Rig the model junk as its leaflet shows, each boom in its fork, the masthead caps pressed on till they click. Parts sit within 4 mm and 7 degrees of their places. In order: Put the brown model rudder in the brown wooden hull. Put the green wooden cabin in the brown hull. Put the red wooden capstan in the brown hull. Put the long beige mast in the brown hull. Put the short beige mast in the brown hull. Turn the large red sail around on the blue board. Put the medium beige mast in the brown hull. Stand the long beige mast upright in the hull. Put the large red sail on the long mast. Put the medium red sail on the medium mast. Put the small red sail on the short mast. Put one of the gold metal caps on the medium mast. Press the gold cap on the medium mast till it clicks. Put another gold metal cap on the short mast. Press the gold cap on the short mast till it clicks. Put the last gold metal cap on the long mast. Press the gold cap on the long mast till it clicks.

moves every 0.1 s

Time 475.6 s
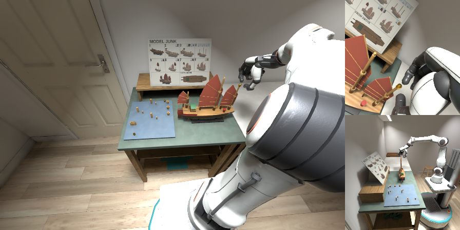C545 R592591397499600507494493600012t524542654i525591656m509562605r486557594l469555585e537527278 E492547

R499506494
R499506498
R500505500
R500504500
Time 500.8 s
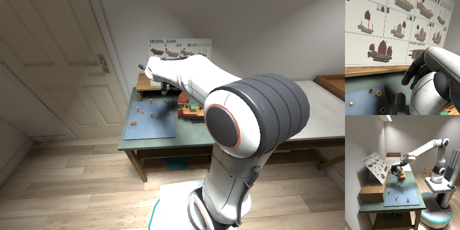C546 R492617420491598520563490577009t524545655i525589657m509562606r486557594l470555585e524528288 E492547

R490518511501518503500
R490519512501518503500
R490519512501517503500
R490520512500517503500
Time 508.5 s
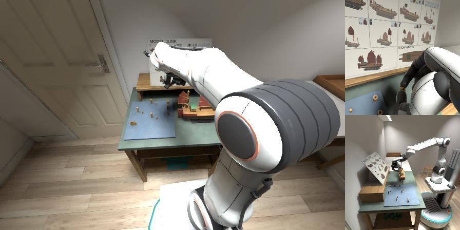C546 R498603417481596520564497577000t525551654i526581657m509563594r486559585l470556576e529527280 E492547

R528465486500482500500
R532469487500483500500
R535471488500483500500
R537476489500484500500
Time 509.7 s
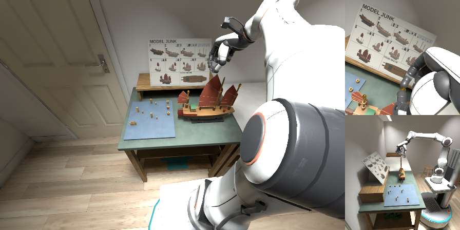C545 R548570402473596502494496600000t525551654i526581657m509563594r486559585l470556576e533526273 E492547

R545492495499482499500
R541505499498483500500
R533520502498485500500
R525528504498488500500
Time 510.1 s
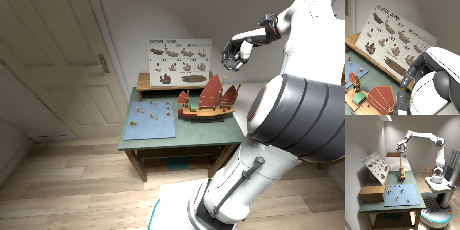C546 R566570401474596496469495595000t525551654i526581657m509563594r486559585l470556576e542528287 E492547

R512527502498493500500
R503520500
R498510499
R499503499
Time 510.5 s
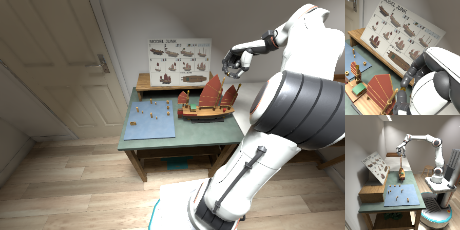C546 R569579401474596493463497593000t525551654i526581657m509563594r486559585l470556576e545530291 E492547

hold
hold
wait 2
R499499499
R498499500
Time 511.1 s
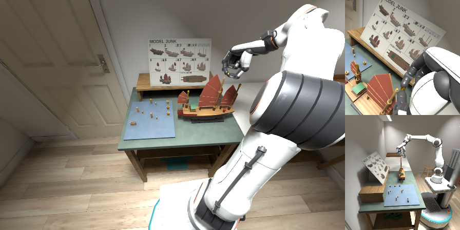C546 R569579401474596493463497593000t525551654i526581657m509563594r486559585l470556576e545530291 E492547

hold
hold
R499500499
R495502499501500501500
R491504500
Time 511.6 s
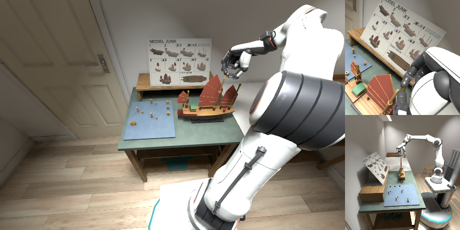C546 R568580402473596493463496593000t525551654i526581657m509563594r486559585l470556576e545529291 E492547

R493505500501500501500
R497505500
R500505499
R500504499
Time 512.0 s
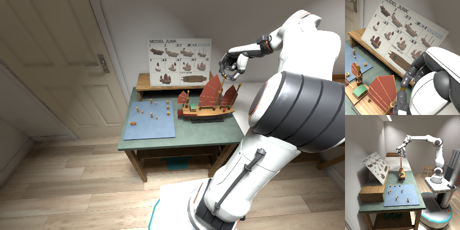C546 R566582402473596494463495593000t525551654i526581657m509563594r486559585l470556576e544529290 E492547

R500502499
hold
hold
R499500497
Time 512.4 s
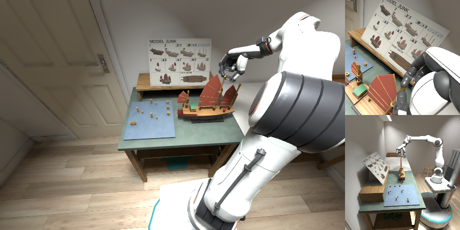C546 R566583402472596494463495593000t525551654i526581657m509563594r486559585l470556576e544529290 E492547

R499500495
R499499495
R499499496
hold
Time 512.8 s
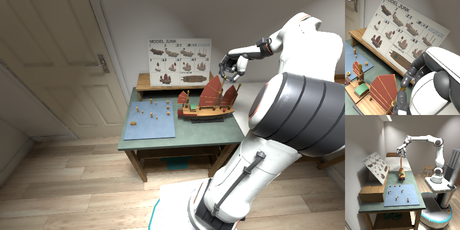C546 R565583400472596494463495593000t525551654i526581657m509563594r486559585l470556576e543529288 E492547

hold
R500499500
R500500501
hold
hold
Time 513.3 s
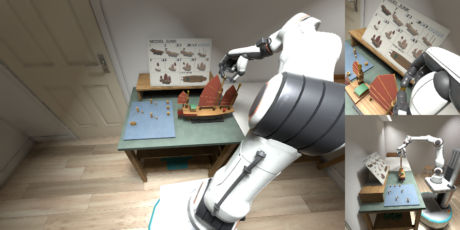C546 R565583401472596494463495593000t525551654i526581657m509563594r486559585l470556576e543529289 E492547

hold
Rt500501499i500499499l500499500
Rt500501500i500499500l500500501
Rt500499500i500501500l500501500
Rt500498500i500502500l500501500
Rt500497500i500503500
Rt500497500
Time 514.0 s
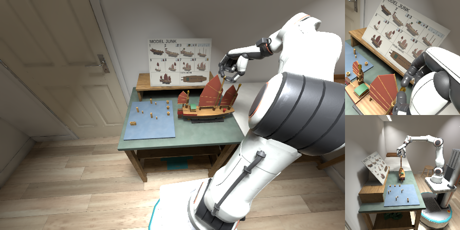C546 R565583401472596494463495593004t524548654i526584657m509563595r486559585l469556576e543529289 E492547

Rt500496500i499505500m500500503r500500503l501500502
Rm500499507l501499505
Rm500499507r500501504
Rm500498505r500500503l500501504
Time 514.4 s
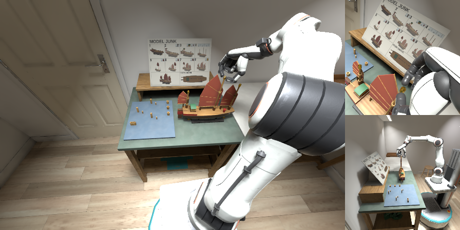C546 R565583401472596494463495593009t524545654i525588657m509562601r486560589l470555581e543529289 E492547

Rm500500503r500500503l500500503
Rm500500503
Rr500499502l500500502
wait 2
R500496499501500498500r500499501
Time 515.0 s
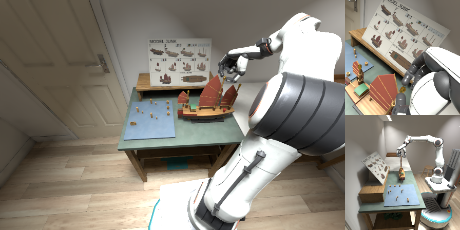C546 R565583401472596494463495593009t524544654i525589657m509561605r486559592l469555584e543529289 E492547

R499492499502500496500
R499490499503501494500r500499501
R499491499503501493500r500499501
R499491498503500494500
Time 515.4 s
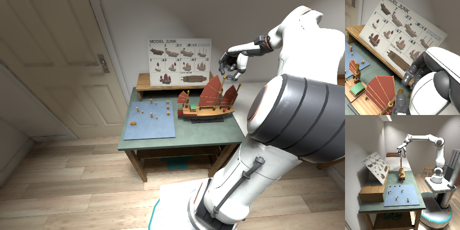C546 R566580401480598498464495593009t524544654i525589657m509561605r486558593l469555584e541528285 E492547

R499491498503500494500
R501493496503501494500
R502496493503501494500
R503499491503500494500
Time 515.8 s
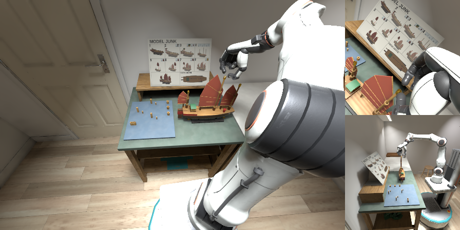C546 R567578399489599502464494593009t524544654i525589657m509561605r486557594l469556584e538527281 E492547

R503500491503500495500
R503501491502500496500
R502502492501500496500
R501503496
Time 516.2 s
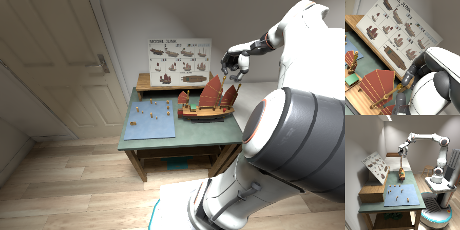C546 R568578396496600505464494593009t524544654i525589657m509561605r486557594l469556584e535526275 E492547

R500505499
R500506500
R500505499
R500504499
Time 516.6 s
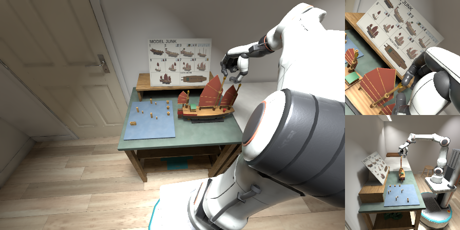C545 R568580396497600506463493593008t524544654i525587656m509561605r486557594l469556584e534526275 E492547

hold
Ri500502501
hold
Ri499502502
R500501499i499502502
R500500498
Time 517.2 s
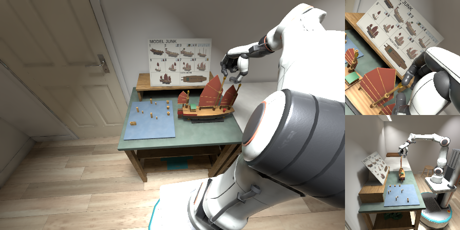C545 R568580396496600506463493593009t524545654i525588656m509561605r486557594l469556584e534526275 E492547

R500499498i499502502
R499498499
R499496499
R500496499
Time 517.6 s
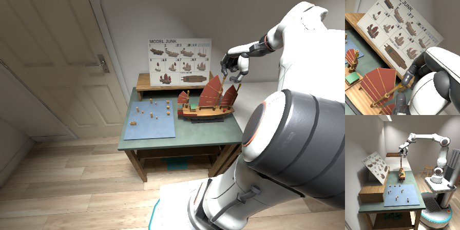C546 R568579395496600505463494593010t524545654i524590658m509561605r486557594l469556584e534526275 E492547

Ri500499499
hold
hold
hold
R497499507
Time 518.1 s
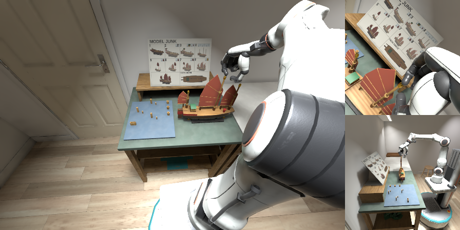C546 R568578396497600505463494593009t524544654i525589657m509561605r486557594l469556584e534526275 E492547

R495499514
R496505513
R497510509
R498511504
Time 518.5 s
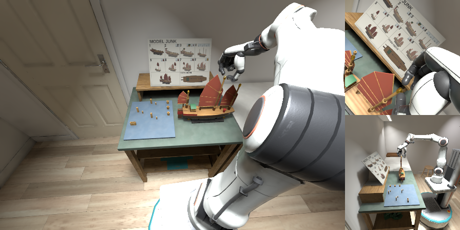C546 R567581401497600505463494593009t524544654i525589657m509561605r486557594l469556584e536527278 E492547

R499510501501501500500
R500506499
hold
hold
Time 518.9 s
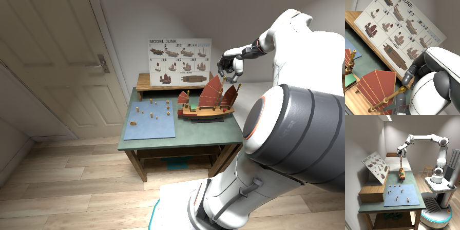C546 R567583401497600505464494593009t524544654i525589657m509561605r486557594l469556584e536527278 E492547

hold
Rt500502501i500497500
Rt500504501i501494500
Rt500504500
Rt500504500i501494500
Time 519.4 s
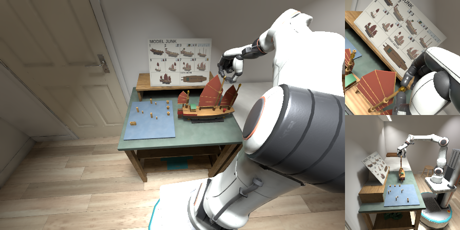C546 R567583401497600505464494593003t524548655i526584657m509561605r486557594l469556584e536527278 E492547

Ri501494500
Rt500503500i500494500
Rt500499499i500499499
Rt500501498i500498498m500501499r500500499l501500499
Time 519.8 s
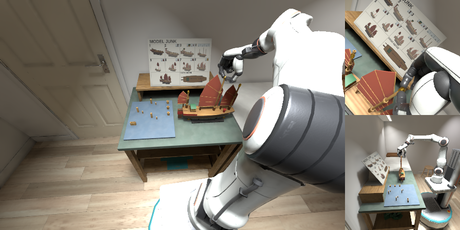C546 R567583401497600505464494593001t524549655i526580657m509561605r486557594l469556584e536527278 E492547

Rt501504497i501496496m500500496r500500496l501501496
Rt501506498i501495497m500500495
Rt501505498m500500495r500500496l501501496
Rt501505498i501495498m500500495r500500496l501501497
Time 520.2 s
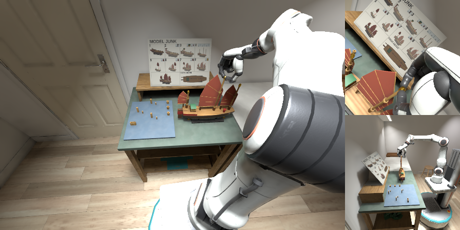C546 R567584401497600505464494593000t525550654i526580656m509562599r486557589l470557580e536527278 E492547

Rm500500496r500500496l501501497
Rm500500496r500501496l500501497
Rm500500496r499501496l500501497
Rm500500496r499501496l500501497
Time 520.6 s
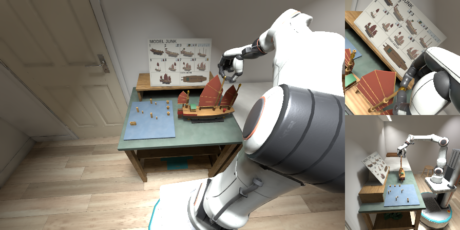C546 R567584401497600505464494593000t525550654i526579656m510562593r486558584l470558576e536527278 E492547

R500497499m500501496r499501496l500501497
R499496499
Rm500502498r500502498l500501498
R500498500
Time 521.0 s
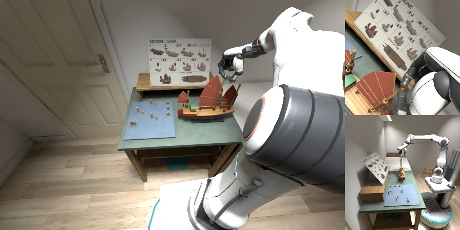C546 R566583401497600505464494593000t525550654i526579656m509564590r486559580l469560573e536527278 E492547

hold
Rt500505499m500500499r499502499
R500500499
hold
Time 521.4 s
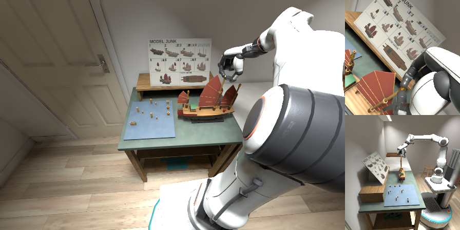C546 R567583401497600505464494593000t524550654i526580656m510564589r485561580l469560572e536527278 E492547

R500501499
R499502499
R499502499
R499501499
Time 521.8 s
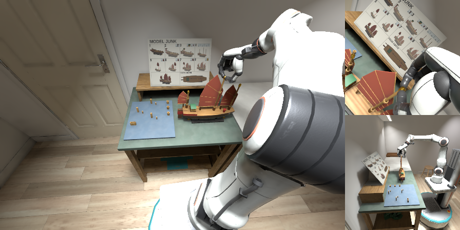C546 R566583401497600505464494593000t524550654i526580656m510564589r485561580l469560572e536527278 E492547

R500501499
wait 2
Ri501495498
Rt500502499i500498499
Rt500499500i500501500
hold
Rt500498500i500502500
Rt500498500i500502500
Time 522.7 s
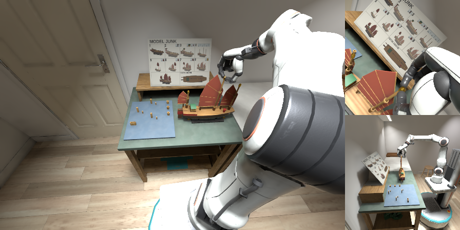C546 R566584401497600505464494593003t524548654i526582657m510564589r485561580l469560572e536527278 E492547

Rt500496500i499504500
Rt500494500i499508500m500498507r501497504l501497504
Rm500499508r501496506l500498504
Rm499499508r500499507l500499506
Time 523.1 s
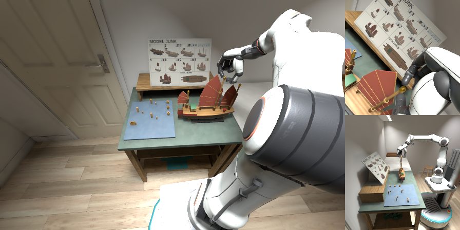C546 R566584401497600505464494593012t524543654i525590657m509562596r486558584l469558576e536527278 E492547

Rm499500509r500499504l500499503
Rm499500508r500500503l502497505
Rm500499505r500500503l502498505
Rm500500503r500500503l501499505
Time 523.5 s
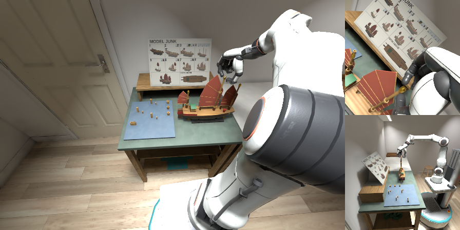C546 R566584401497600505464494593012t524542654i525590657m509561604r486558589l470555582e536527278 E492547

Rr500500503
Rr500500503
Rr500500503
R500499500t500499501i499501500r500499502
R500494500t500494501i499507500
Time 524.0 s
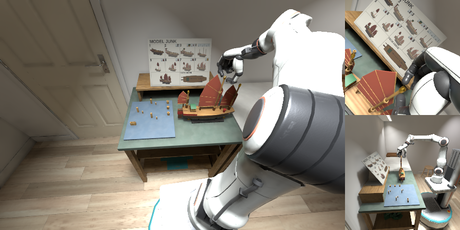C546 R566583401497600505464494593014t524541655i525591657m509562605r486557594l470555584e536527278 E492547

R500486499t500494500
R502476496
R505469493
R512467487
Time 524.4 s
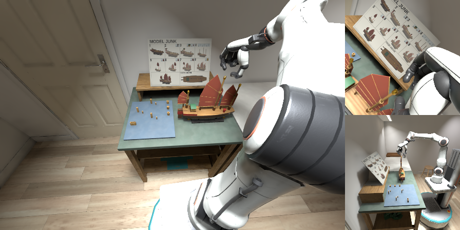C546 R568573399497600506464493593022t524536654i524597657m509562605r486557594l470555584e536527278 E492547

R518468482
R520472480
R519475480
R515481484
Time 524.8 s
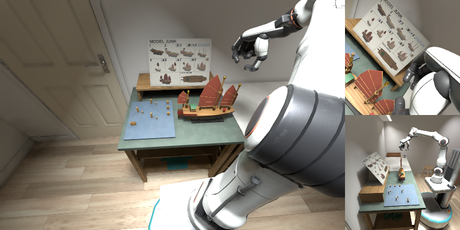C546 R577561391497600507464493593022t524536654i524597657m509562605r486557594l470555584e536527277 E492547

R510487489
R506493494
R502497497
hold
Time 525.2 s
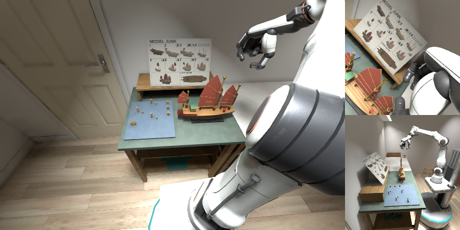C546 R579558389496600506464493593022t524536654i524597657m509562605r486557594l470555584e537527278 E492547

hold
hold
hold
hold
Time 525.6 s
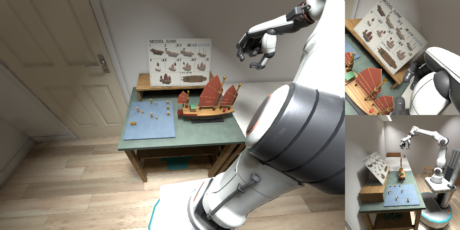C546 R579558389496600506464494593022t524536654i524597657m509562605r486557594l470555584e537527278 E492547

hold
hold
hold
hold
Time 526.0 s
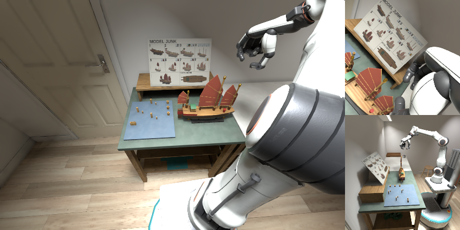C546 R579558389496600505464494593022t524536654i524597657m509562605r486557594l470555584e537527278 E492547

done
